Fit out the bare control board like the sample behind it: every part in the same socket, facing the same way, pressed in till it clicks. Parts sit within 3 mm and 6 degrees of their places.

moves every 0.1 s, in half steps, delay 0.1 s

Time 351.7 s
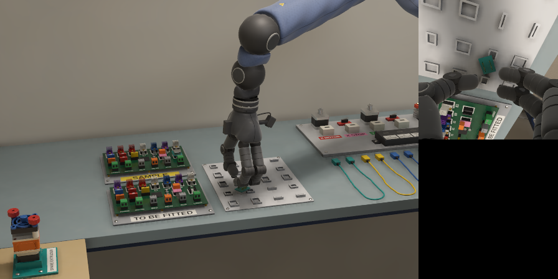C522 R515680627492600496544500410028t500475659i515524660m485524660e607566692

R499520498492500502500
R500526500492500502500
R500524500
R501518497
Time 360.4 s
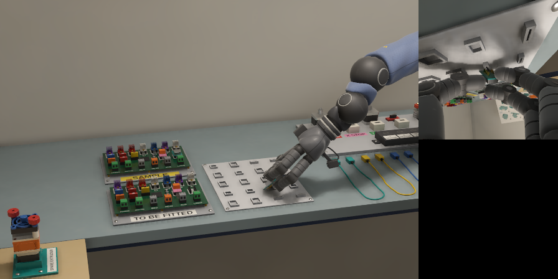C522 R534683633427566486499479402005t500484659i515518661m485505659e676605718

R498492496500502500500
R498488496
Rt500503499i500495498m500498500
hold
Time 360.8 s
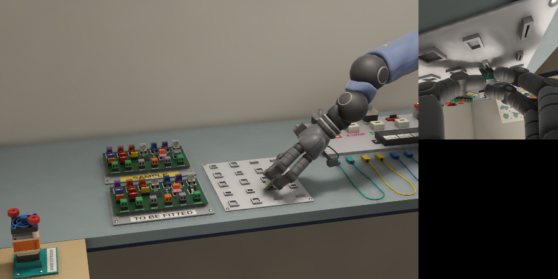C522 R533682633426566487499479402005t500484658i515517661m485505659e675604718

hold
hold
R499494498
R499490498500502500500
R499486494501510502500
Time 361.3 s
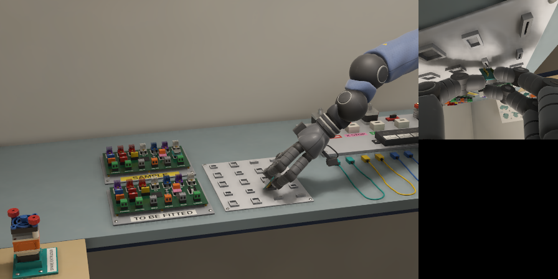C522 R533681633426566487498479402004t500484659i515517661m485504659e675604718

R500488491501520502500
R497494486499534503500e437482495
R495496485500542504500
R496496487502538504500
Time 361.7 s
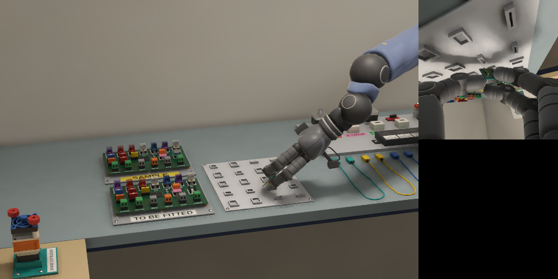C522 R532680631424565502478478405003t500484659i515517661m485504659e662600717

R498496487502532504500
R497498490501528502500
R497498490501526502500e379462468
R497498490503526501500e368450454
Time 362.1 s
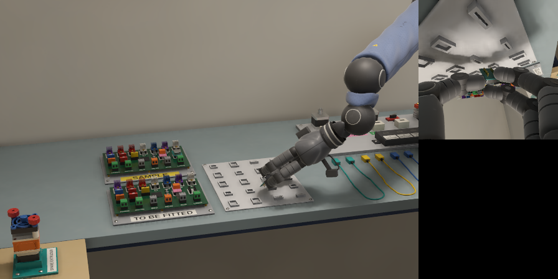C522 R532680630424563518460477411003t500484659i515517661m485504659e639593712

R497498490503524501500e365442444
R496496491503522501500e373440438
R496496493503520501500e385442434
R499498494503518501500e391430424
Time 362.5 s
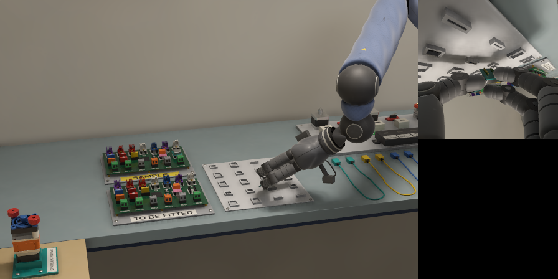C522 R531680629427562529448476418003t500484659i515517661m485504659e615581701

R497498495503518501500e390414409
R496498491503518501500e392398395
R496496493503518501500e399392380
R500498496504520498500e406398372
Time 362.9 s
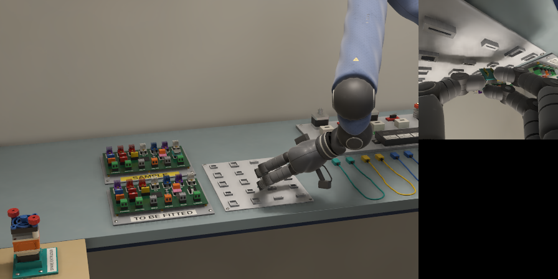C522 R530680628429560537439475424003t500484659i515517661m485504659e593561680

R500498496502522499500e417414372
R499500494503520501500e426434376
R500502496503514501500e448456408
R502504499502508499500e473476446
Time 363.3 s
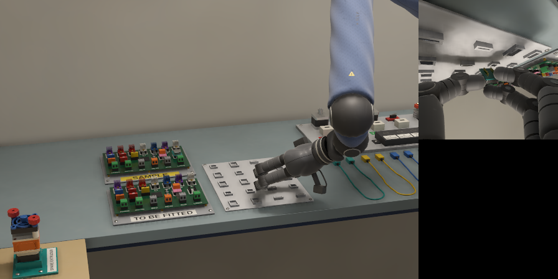C522 R530680627434559546431476432003t500484659i515517661m485504659e578546655

R503504501e493490481
hold
hold
hold
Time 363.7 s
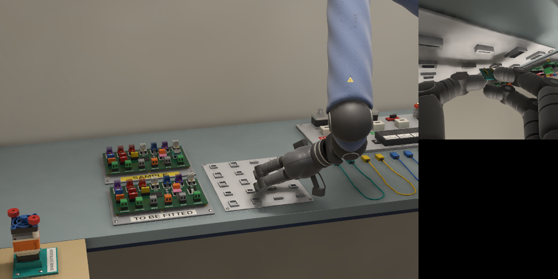C522 R530681628435559547430476433003t500484659i515517661m485504659e576544651

R500498496
R500504496e496500497
R502508495502498499500e492498488
R501508493e490494485
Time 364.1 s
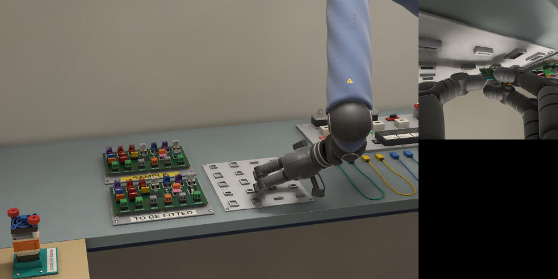C522 R530682628435559547430476433003t500484659i515517661m485504659e575544650

R501506493e493492486
Re496488482
R503502496e497486479
R504502494e494488479
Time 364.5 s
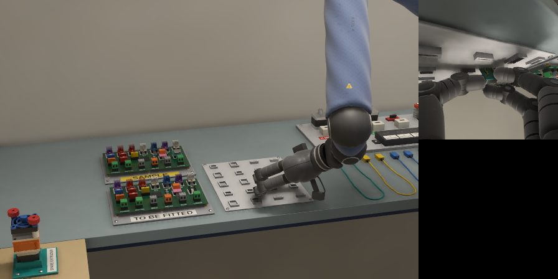C522 R530684627434559547430477432003t500485658i515517661m485504659e572541642

R501498497m500501500e504506512
hold
hold
hold
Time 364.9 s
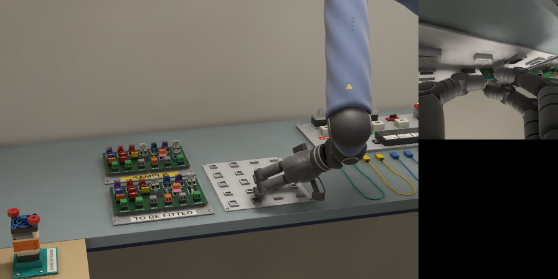C522 R530684627435559547430477432004t500485658i515517661m485504659e572541642

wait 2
Rt500502499i500496498
Rt500501499i500498499
Rt500499500i500501500
Rt500498500i500502500m500502500
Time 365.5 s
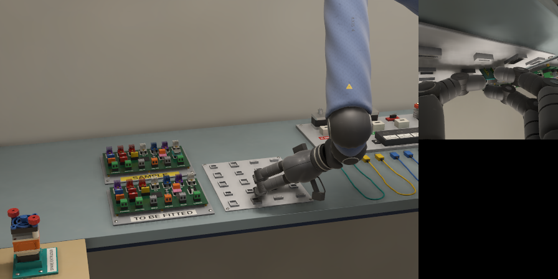C522 R530684627435559547430477432004t500485658i515517661m485504659e572541642

Rt500496500i500503500m500504500
Rt500495500i500505500m500508500
Rt500490501i500510500m500518501
Rt500492500i500506499m500517501
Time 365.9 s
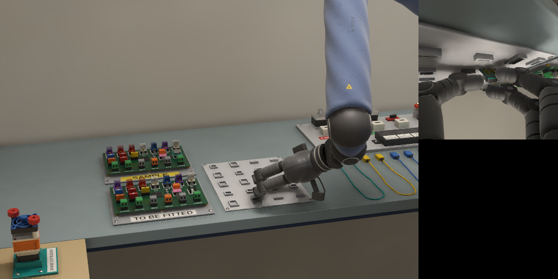C522 R530684627435559547430477432013t500480658i515521661m485510659e572541642

Ri500502499
hold
hold
hold
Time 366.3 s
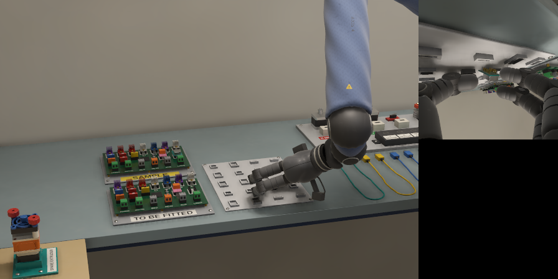C522 R530684627435559547430477432029t500473658i515525660m485525660e572541642

hold
hold
hold
R502498495e504498504
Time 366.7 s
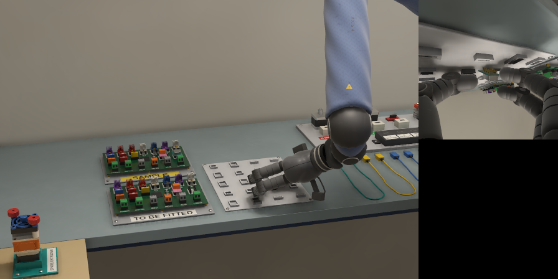C522 R530684627435559547430477432030t500473658i515525660m485525660e572541642

R502496490e499490485
R502496486e491484469
R502494481e489480459
R503490483e495482471
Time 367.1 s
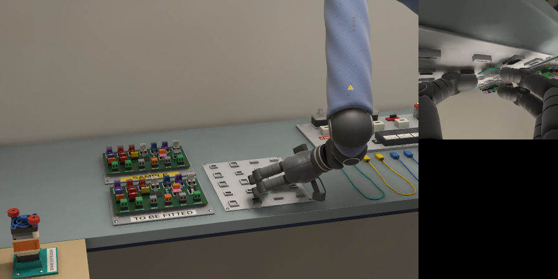C522 R530684625434559547430477432030t500473658i515525660m485525660e570538635

R505484488e506482490
R504478494e515482508
R503476496e521480516
R501478497496504496500
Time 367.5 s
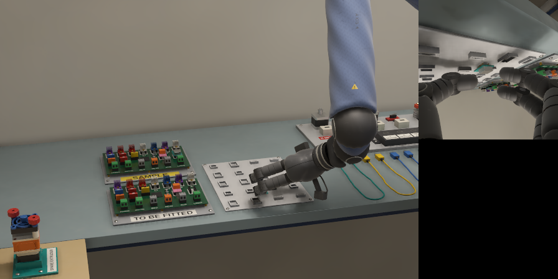C522 R531680624435559547430477432030t500473658i515525660m485525660e572533633

R499486498491512491500
R497490499486520485500
R497492499481524480500e558498585
R498490501474528479500
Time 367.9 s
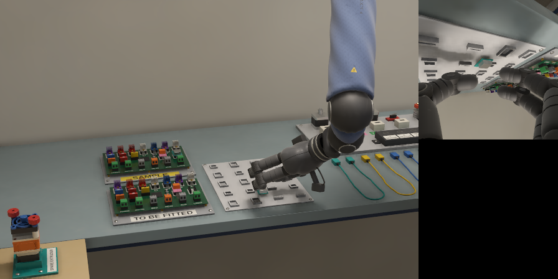C522 R531678624444567549422478442030t500473658i515525660m485525660e582529643

R498488505469534477500
R497486504466536477500
R498486501464534477500
R499488503462534481500
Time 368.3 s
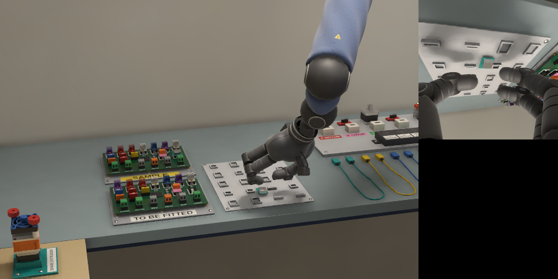C522 R531677625468585542407482467030t500473658i515525660m485525660e595529659

R498488505463536485500e556522573
R499492507465534488500e550524565
R498492505469528491500
R499492503475522494500
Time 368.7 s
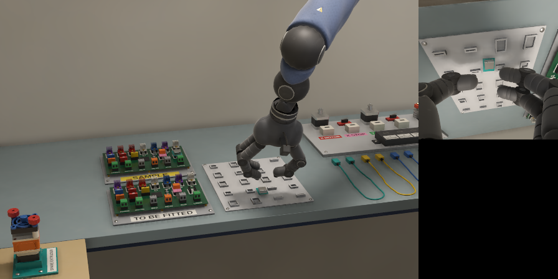C522 R531675626486596524401487495030t500473658i515525660m485525660e605533672

R501494502480518496500
R502498499487510497500
R501504497
hold
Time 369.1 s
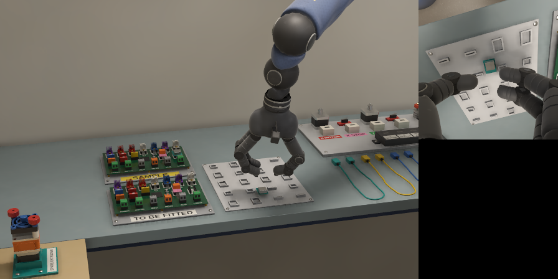C522 R531675626491599513401490507030t500473658i515525660m485525660e609537678

hold
R502498499
R502498499
hold
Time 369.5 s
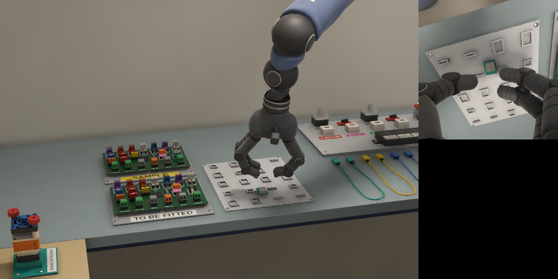C522 R531676626491599513401490507030t500473658i515525660m485525660e609537678

Rt500496504i500504504m500504504
Rt500481515i500520515m500521515
Rt500457521i500544520m500545520
Rt500450515i500556513m500556513
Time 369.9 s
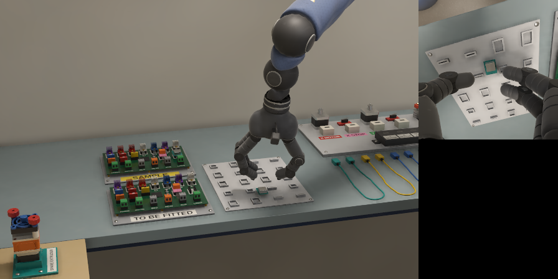C522 R531676626490599513401490507070t500453674i515545676m485546675e609537678

Rt500457503i500540504m500539504
Rt500474497i500521498m500520499
Ri500510498m500510498
Ri500506498
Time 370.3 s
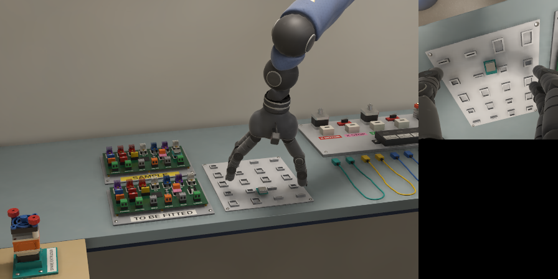C522 R531676626490599513401490506152t500409677i515587679m485587679e609537678

R501498497500502500500t500501500i500501499m500501499
R498498501500510500500t500510500i500490500m500490500
R495496503501520502500t500512500i500489500m500489500e495518509
R494496505501526502500t500510499i500489499m500490499e494536519
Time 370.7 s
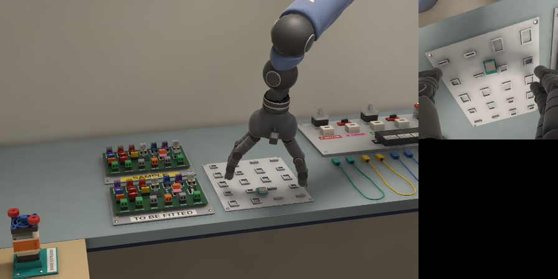C522 R531675627491599514402489514141t500417677i515581679m485581679e609538678

R494496505500530500500t500508499i500490499m500490499e491536518
R497498504500522500500t500507499i500489499m500489499
Rt500506500i500488500m500488500
Rt500506500i500488500m500488500
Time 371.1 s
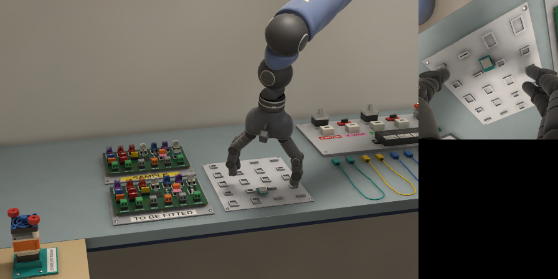C522 R530675628493599515405489528119t500427677i515568678m485568678e608542680

Rt500507500i500487500m500487500
Rt500508500i500488500m500488500
Rt500509500i500488500m500488500
Rt500509500i500488500m500488500
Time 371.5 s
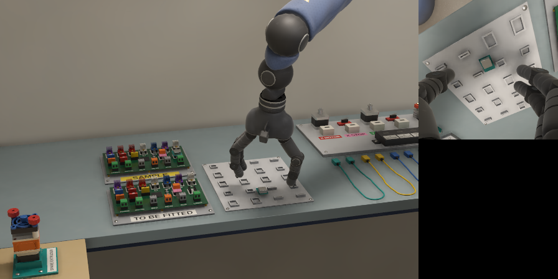C522 R530675628493599515405489528095t500435677i515553678m485553678e608542680

Rt500509500i500488500m500488500
Rt500510500i500488500m500488500
Rt500510500i500488500m500488500
Rt500510500i500488500m500488500
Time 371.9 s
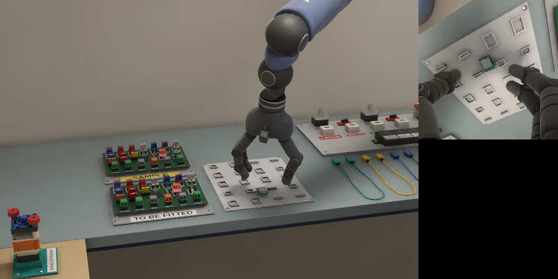C522 R530675628493599515405489528073t500445677i515540678m485541678e608542680

Rt500512500i500488500m500488500
Rt500512500i500488500m500488500
Rt500512500i500488500m500488500
Rt500512500i500495500m500495500
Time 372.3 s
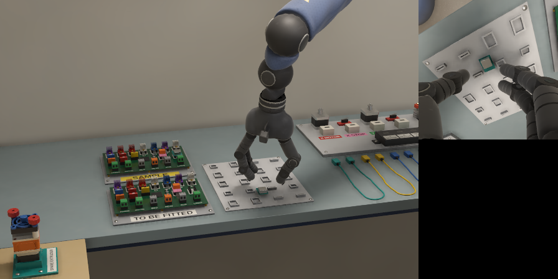C522 R530675628493599515405489528041t500461677i515524678m485525678e608542680

Rt500512500i500495500m500495500
Rt500512500m500497500
Rt500502500i500499500m500499500
Rt500503499i500496499m500496499
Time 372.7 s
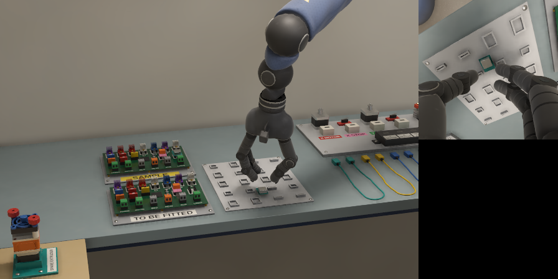C522 R530675628493599515405489528025t500473677i515520678m485520678e608542680

Rt500505500i500499500m500499500
Rt500504499i500499499m500498499
Rt500505499i500497499m500497499
Rt500499500i500501500m500501500
Rt500502500i500499500m500499500
Rt500504499i500498500m500498500
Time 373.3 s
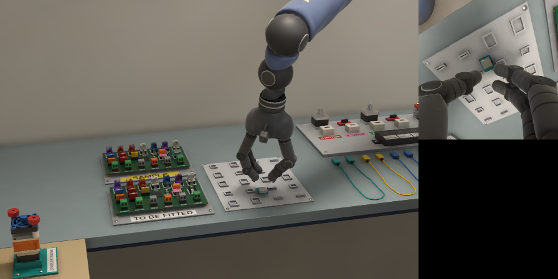C522 R530675628493599515405489528018t500478676i515518677m485518677e608542680

Rt500507498i500496499m500495499
Rt500499501i500502501m500502501
Rt500498502
hold
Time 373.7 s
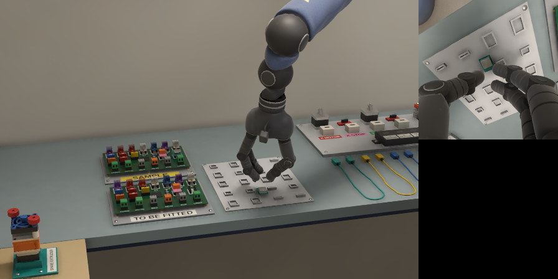C522 R530675628493599515405489528015t500480676i515518678m485518678e608542680

hold
hold
R500506496
R501516493
R501522493
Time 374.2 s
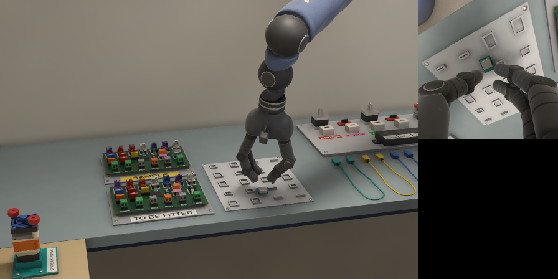C522 R530677628493599515405489528017t500479677i515519678m485519678e607543680

R501520493
R500518496
R501514497
R501510497
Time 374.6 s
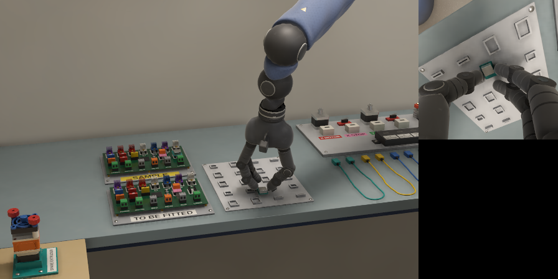C522 R530681627493599515405489528017t500479677i515519678m485519678e605546680

R501506497t500501500m500499500
R502502499i500499500
R501498502
Rt500501500
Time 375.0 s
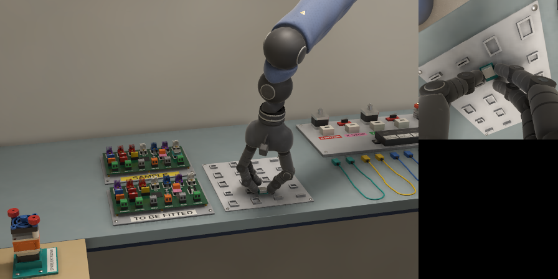C522 R530683627493599515405489528016t500480677i515519678m485518678e604547681

R500498500
R500498500t500505500i500496500m500496500
Rt500506500i500495500m500495500
Rt500501500i500501500m500495500
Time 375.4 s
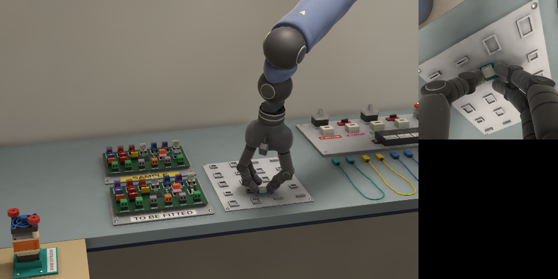C522 R530683628493599515405489528011t500483677i515517678m485516678e605547681

Rt500499499i500501500m500495500
Rm500495500
Rm500495500
Rt500502500i500499500m500499500
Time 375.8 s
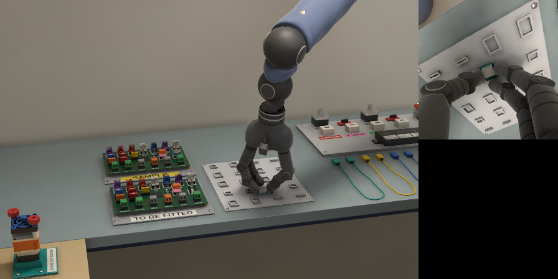C522 R530683628493599515405489528010t500481677i515518678m485510678e605547681

Rt500505499i500497499m500499499
Rt500508497i500495498m500497498
Rt500506498m500497498
Ri500494498m500496498
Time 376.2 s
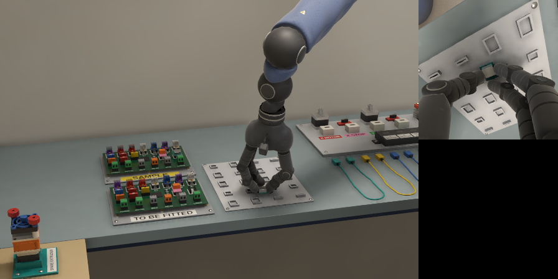C522 R530683628493599515405489528007t500484676i515517678m485509678e605547681

hold
Rm500497499
hold
hold
R501490497
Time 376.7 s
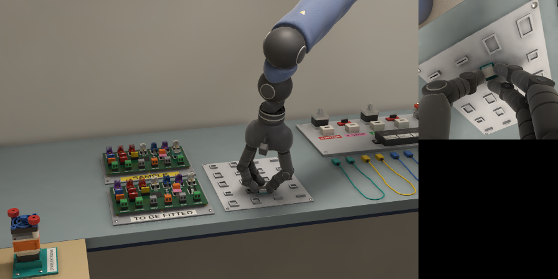C522 R530683628493599515405489528007t500484676i515517678m485509678e605547681

R501484497
R501478497e507488496
R501478497
hold
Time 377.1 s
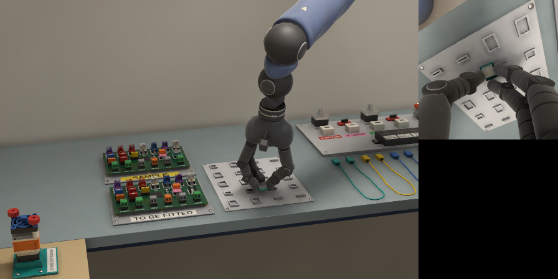C522 R530679628493599515405489528007t500484676i515517678m485509678e606544680

R499492498
hold
hold
R498482496
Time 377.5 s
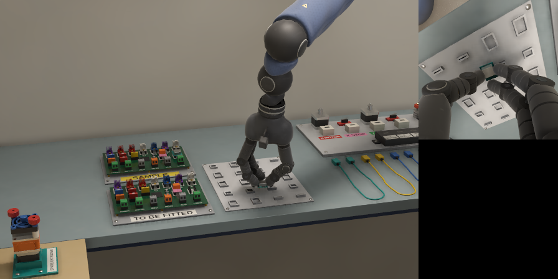C522 R530679628493599515405489528007t500484676i515517678m485509678e606544680

R494468496
R473458495500498500500
R449460492502496499500e479484475
R421470490502494499500e456490461
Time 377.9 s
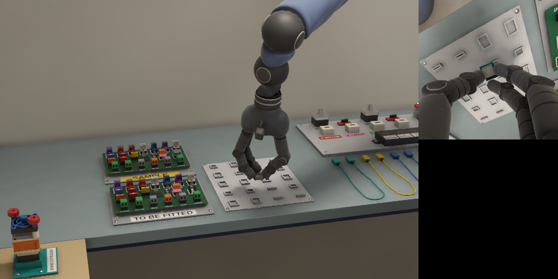C522 R524671627493599515404489527007t500484676i515517678m485509678e605541677

R401482489502494499500e441498453
R392492489502494499500
R389498488503492501500t500505498
R403506488504492503500t500506498
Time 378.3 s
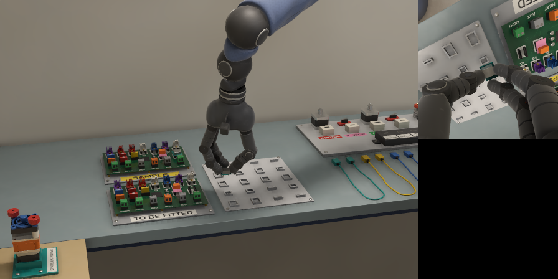C522 R502670625494599516403490522007t500484676i515517678m485509678e592542667

R417512490502494504500t500507497i500493498m500496498e445522460
R445522492
R466524494501498502500t500507497
R487520497
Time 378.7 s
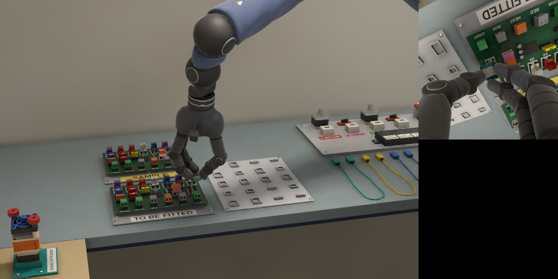C522 R489674624493598516402490519006t500484676i515517678m485509677e582546660

R496512497t500504498i500494498m500498499
Rt500504499
hold
R501498497501500502500
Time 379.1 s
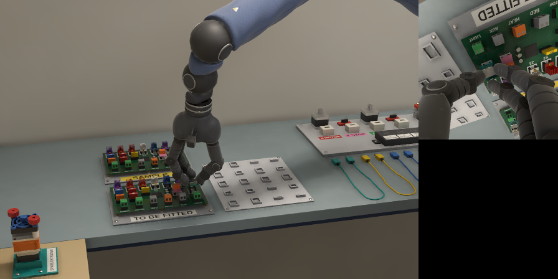C522 R488676624492598516402489519007t500484676i515517678m485509677e582547660

R501498497
hold
hold
R501498497503500501500
R502502499
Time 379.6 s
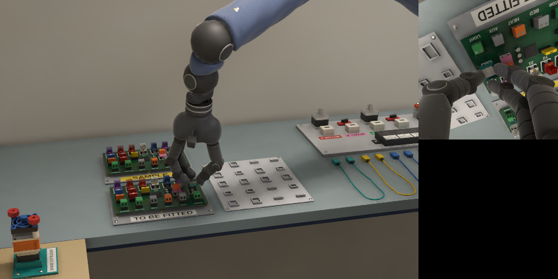C522 R488676624491598517402488519007t500484676i515517678m485509677e582547660

R500504500
R501506502501500502500
R501506502
R501506502
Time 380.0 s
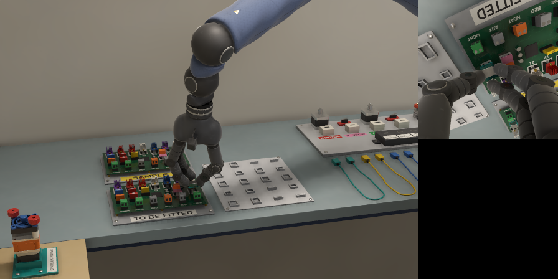C522 R488677625490598518403487519007t500484676i515517678m485509677e582548661

R500508500
R501512497
Rt500506498i500494498
R501508497i500493498
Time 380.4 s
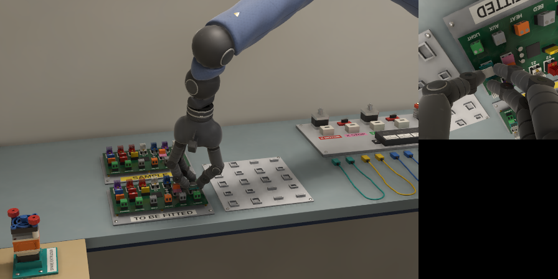C522 R488679625490598518403487519006t500484676i515517678m485509677e581549661

Rt500507497m500497499
hold
R501508497t500509497i500491497m500496499
R501512497t500514495i500487496m500492497
